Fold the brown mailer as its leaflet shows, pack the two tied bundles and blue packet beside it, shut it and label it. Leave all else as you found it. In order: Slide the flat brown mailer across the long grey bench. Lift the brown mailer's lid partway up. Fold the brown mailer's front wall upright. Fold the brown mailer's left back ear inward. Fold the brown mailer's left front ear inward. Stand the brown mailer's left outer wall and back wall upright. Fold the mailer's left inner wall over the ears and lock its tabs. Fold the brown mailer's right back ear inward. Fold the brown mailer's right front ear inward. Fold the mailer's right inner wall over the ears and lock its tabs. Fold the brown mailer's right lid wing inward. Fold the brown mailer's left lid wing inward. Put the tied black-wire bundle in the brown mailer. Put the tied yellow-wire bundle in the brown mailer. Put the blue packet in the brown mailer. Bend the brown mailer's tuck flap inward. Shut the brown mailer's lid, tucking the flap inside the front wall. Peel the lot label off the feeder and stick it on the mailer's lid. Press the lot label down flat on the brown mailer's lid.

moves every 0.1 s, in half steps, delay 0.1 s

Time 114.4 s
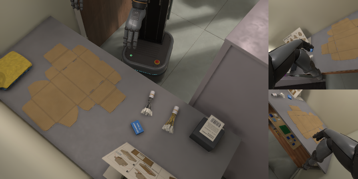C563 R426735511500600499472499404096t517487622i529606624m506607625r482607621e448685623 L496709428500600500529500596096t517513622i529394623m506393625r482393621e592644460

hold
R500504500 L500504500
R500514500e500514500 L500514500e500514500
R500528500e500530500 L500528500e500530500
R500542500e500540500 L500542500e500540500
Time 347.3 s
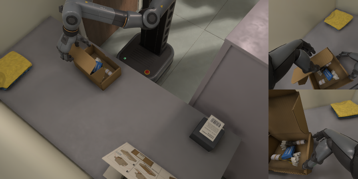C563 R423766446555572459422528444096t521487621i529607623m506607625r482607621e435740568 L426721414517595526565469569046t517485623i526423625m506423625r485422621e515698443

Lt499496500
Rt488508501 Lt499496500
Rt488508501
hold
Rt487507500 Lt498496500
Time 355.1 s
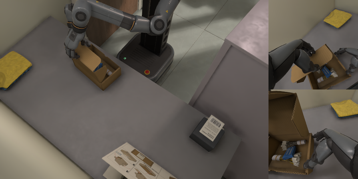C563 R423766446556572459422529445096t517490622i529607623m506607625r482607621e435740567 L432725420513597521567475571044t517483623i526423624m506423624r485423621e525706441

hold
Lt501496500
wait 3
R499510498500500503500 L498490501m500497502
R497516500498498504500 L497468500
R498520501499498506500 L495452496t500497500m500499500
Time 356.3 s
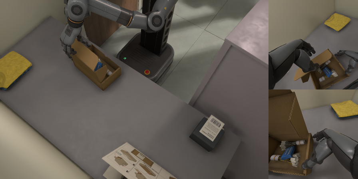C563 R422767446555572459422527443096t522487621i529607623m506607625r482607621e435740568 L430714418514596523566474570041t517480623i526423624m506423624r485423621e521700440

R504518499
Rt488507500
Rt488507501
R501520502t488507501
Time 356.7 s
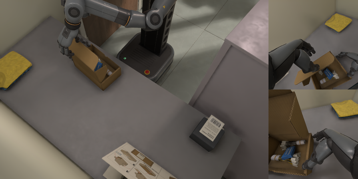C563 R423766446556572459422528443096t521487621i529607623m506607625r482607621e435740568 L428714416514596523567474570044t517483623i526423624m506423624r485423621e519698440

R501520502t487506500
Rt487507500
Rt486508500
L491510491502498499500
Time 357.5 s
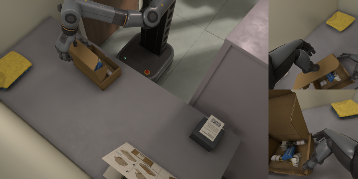C563 R423766445556572459422529444096t519487621i529607623m506607625r482607621e435740567 L424719412516595525565471570044t517483623i526423624m506423624r485423621e516695441

L504526502
Rt485508500 L515524517
R502520503499498508500 L521522522500498500500
L522518524
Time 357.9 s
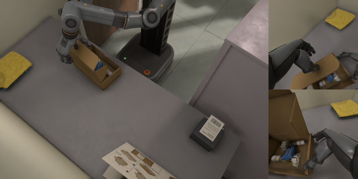C563 R423766445556572459422529444096t518487621i529607623m506607625r482607621e435740567 L426724413516595526565469570044t517483623i526423624m506423624r485423621e516697442

L523516525
R501524504t485507499 L523516525
L523514525
L516510518e521514495
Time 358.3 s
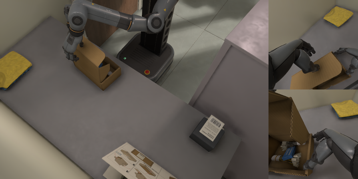C563 R423766445556572459422528444096t518487621i529607623m506607625r482607621e434740567 L431726419516595526564470570044t517483623i526423624m506423624r485423621e521704442

Lt499501501e512504496
hold
hold
hold
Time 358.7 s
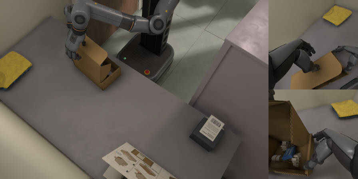C563 R423766445556572459422529444096t518487621i529607623m506607625r482607621e434740567 L433727421516595526564469570045t517484624i526423624m506423624r485423621e524706441

L499504498
L504508505
L519520523
L530530535498500501500
L531532537493500507500t500500499
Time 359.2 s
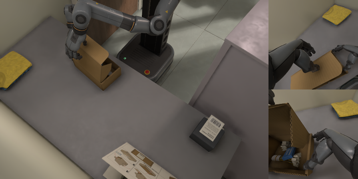C563 R423766445556572459422529444096t518487621i529607623m506607625r482607621e435740567 L435729423516595526564469570045t516484624i526423624m506423624r485423621e526709441

L528528532485500513500t500499499
L526526528477500519500
L523524525475500523500
L520524525473500524500t501499500
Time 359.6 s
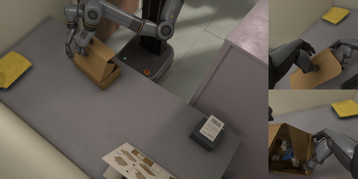C563 R423766445556572459422529444096t517487621i529607623m506607625r482607621e435740567 L441734430507598516566483573045t516484623i526423624m506423624r485423621e537719443

L519526523473500524500
L517528520473500524500
L515528517473500524500
L513528515472500526500
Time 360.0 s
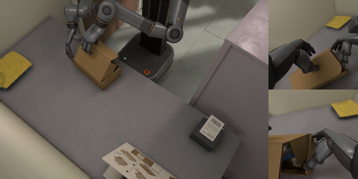C563 R423766445556572459422528444096t517487621i529607623m506607625r482607621e435740567 L445739435487599494567513573045t517484623i526423624m506423624r485423621e553728447

L513530515472500526500e561522520
L512530516472500526500e560518521
L509530513473500524500
L505526506474500526500t501498500
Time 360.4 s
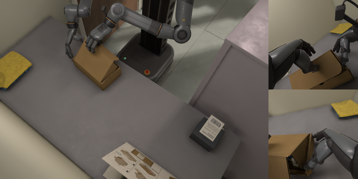C563 R423766445556572459422528444096t517488621i529607623m506607625r482607621e435740567 L448743438472593476562537569045t517484623i526423624m506423624r485423621e563732451

L501524502472500526500t501497501
L500522500472502526500
L500522500472502526500
L499524498472500526500e521508515
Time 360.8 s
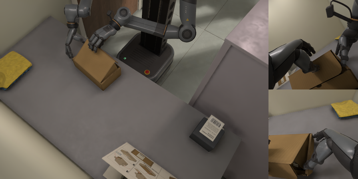C563 R423766445556572459422528444096t517488621i529607623m506607625r482607621e435740567 L449746439456580459553560559046t516485624i526423624m506423624r485423621e571735456

L496524498476500522500
L495518496487502512500t501497500
hold
Ri500499500 L493506493498500501500
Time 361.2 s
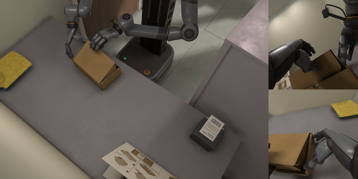C563 R423766445556572459422528444096t517488621i529607623m506607625r482607621e435740567 L449748440445566448544575549044t516483624i526423624m506423624r485423621e574736458

hold
Lt502498499
hold
hold
Lt502499500
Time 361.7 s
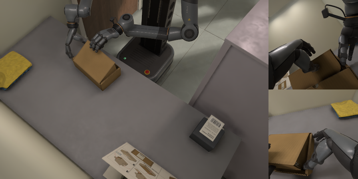C563 R423766445556572459422528444096t517488621i529607623m506607625r482607621e435740567 L449749440445565448544576548044t516483623i526423624m506423624r485423621e574736458

Ri500498501
hold
Ri500498500
hold
Ri500498500 Lt502499501
Ri499495502
Ri499492503 Lt502499501
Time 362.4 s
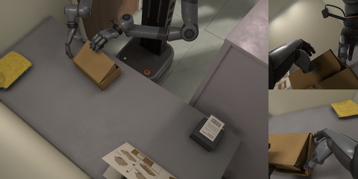C563 R423766445556572459422528444096t517488621i529606623m506607625r482607621e435740567 L449748440445565448544576548044t516483623i526423624m506423624r485423621e574736458

Ri499491503
Ri499493502
Ri499493502
Ri499493502
Ri499493502
Ri499493502
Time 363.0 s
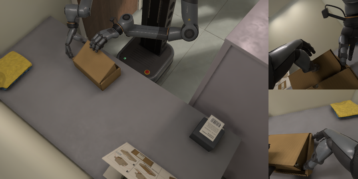C563 R423766445555572458422528445096t517487621i529602625m506607625r482607621e435740567 L449748440445565448544576548044t517483624i526423624m506423624r485423621e574736458

hold
Lt503499499
Ri499493501
hold
Ri499494501
Ri499493502
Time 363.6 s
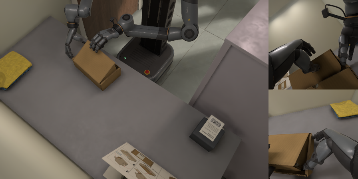C563 R423766445555572458421528445096t517487621i529601625m506607625r482607621e435740567 L449749440445565448544576548044t517484623i526423624m506423624r485423621e574736458

hold
Ri499492502 Lt502499501
Ri499493501
hold
L496512498498500501500
Ri499492502 L498522501496500505500
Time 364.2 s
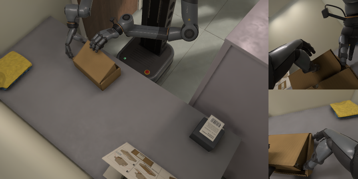C563 R423766445555572458421528445096t517487621i528600625m506607625r482607621e435740567 L449748440445565448544576548045t517484624i526423624m506423624r485423621e574736458

Ri499491502 L501528504493500507500
L502528506493500507500
Ri499492502 L504530509500502500500
L508532514507502493500
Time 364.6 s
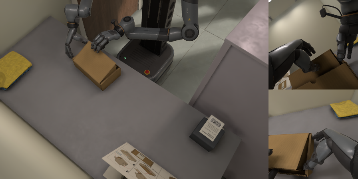C563 R423766445555572458421528445096t517487621i528599625m506607625r482607621e435740567 L451752441443561445541579545044t517483624i526423624m506423624r485423621e575737460

L507524510509500491500t501500500
L502510503t499501500
Ri500498500 Lt498501500
Ri500499500 Lt498502500
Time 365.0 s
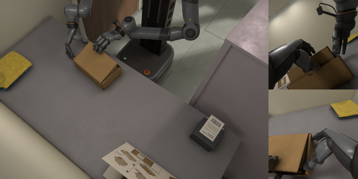C563 R423766445556572459422528444096t517487621i528595627m506607625r482607621e435740567 L452757444445565448544576548043t519482624i526423624m506423624r485423621e577737461

Ri500501500 Lt498502500
Ri500501500
R501522504i500502499 L499502498502500499500
R498514504i500502499 L500506500511498492500t499503500
R496502501i500503499 L501512502520496483500
R491494501i500501500 L501512504525496477500t500501500e489506505
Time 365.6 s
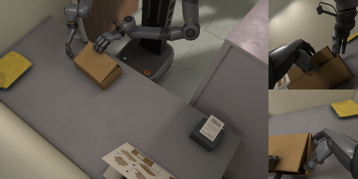C563 R423766445556572459422529444096t517488621i528597626m506607625r482607621e435740567 L453757444447568450546573551044t516483624i526423624m506423624r485423621e577738462

R488488504497500507500 L501514504527496476500t500499500i500501500e487504502
R486488508498502504500t493504500i500504499 L502514503527496476500e483502500
R484486512497502502500t496503500i501507498 L502516503527498476500
R483484515497502502500t509496502i501507498 L502516503525500477500m500501500
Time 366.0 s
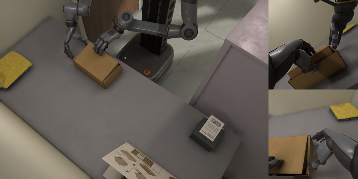C563 R420763446554573458421527445093t504494620i528600625m506607625r482607621e434739568 L454761445463586465556551566045t516484624i526423624m506422624r485423621e573739463

R486488515500504503500t513494501 L504520505523500481500m500502501
R486490515500504500500t512494501 L502522503521500482500
R487492512i500501500 L501524502518500484500
R490496507500502500500 L501518502512500489500m500503500
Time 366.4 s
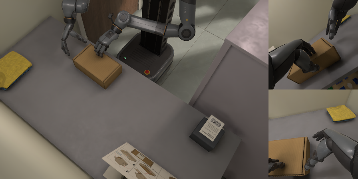C563 R418760449552573456420526446096t515488622i529605624m506607625r482607621e433739570 L454764446474594479561533572045t516484624i526423624m506422625r485423621e571739462

hold
hold
Lm500506500
Lm500506500
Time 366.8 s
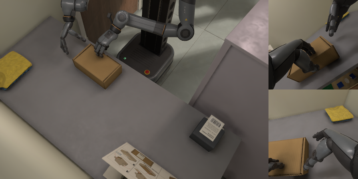C563 R417760450552573456419526447096t517487622i529606623m506607625r482607621e433739571 L455764447478596482562528573046t516484624i526423624m506420624r485423621e569739462

Lm500507500
hold
R498502497 Lm500508500
Lm500508501
Lm500509501
hold
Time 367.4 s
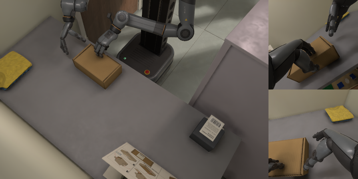C563 R416760450552573456419526447096t517487622i529606623m506607625r482607621e433739571 L455764446478596482562528573045t516484624i526423624m506421625r485423621e569739462

R499502498 Lm500509500
L501518502m500503500r500502500
L501514504506498498500t501495499i500502500m500503499
L499508506506496498500t501488499i500506500m500504499
L497500507503496498500t501483497i499509499m500507499
L496494508503496498500t501485497i499509499m500509499
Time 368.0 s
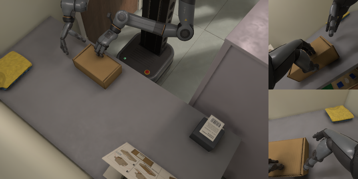C563 R416760450552573456419526447096t517487622i529606623m506607625r482607621e433739571 L455764447479596483561527574037t517477623i526427624m506420624r485424621e568739462

L497490507503496500500t500508501i500496500m500504500
L503474500503494500500m500500501
L512448489503494498500t499513502e492492486
L529442469502492496500
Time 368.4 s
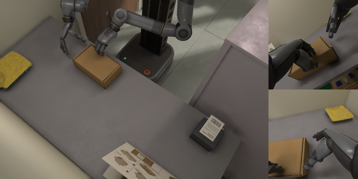C563 R416760450552573456419526447096t517487622i529606623m506607625r482607621e433739571 L455762448480597483559526576033t517476623i526427624m506426624r485424621e567740463

L553462447499486496500
L570482432496482498500
L574488429494482499500e561484493
L576488428494482499500e563480494
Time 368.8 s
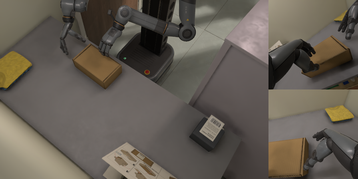C563 R416760450552573456419526447096t517487622i529606623m506607625r482607621e433739571 L464753438483597482552524582040t517481623i526425624m506425625r485424621e572738460

L574488429494480499500e559480499
L574490429494480499500e557480501
L574490429494482499500e554478500
L574488429494482499500e552476504
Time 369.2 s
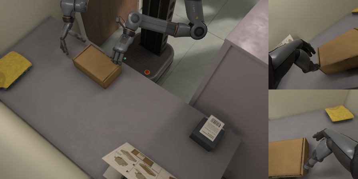C563 R416760450552573456419526447096t517487622i529606623m506607625r482607621e433739571 L481751422487596476541527587040t517481623i526425624m506425625r485424621e585733460

L574488429494480499500e548476505
L576490430493480500500e545476507
L576492435493480500500e544478510
L577496439492476499500e537482513
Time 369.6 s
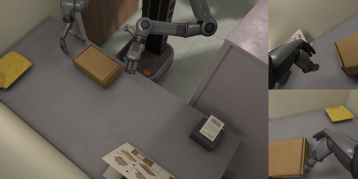C563 R416760450552573456419526447096t517487622i529606623m506607625r482607621e433739571 L499748405491595470527532591040t517481623i526425624m506425625r485424621e599727461

L573500447489472498500e525492514
L569502452485468496500e515498514
L572504456483466497500e512500513
L573504457483466497500
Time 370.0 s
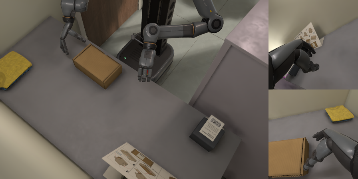C563 R416760450552573456419526447096t517487622i529606623m506607625r482607621e433739571 L513748395498593462511538592040t517481623i526425624m506425625r485424621e602725464

L573506457483466497500
L573506457483466497500
L573506457485466496500e501502504
L571506458485466496500
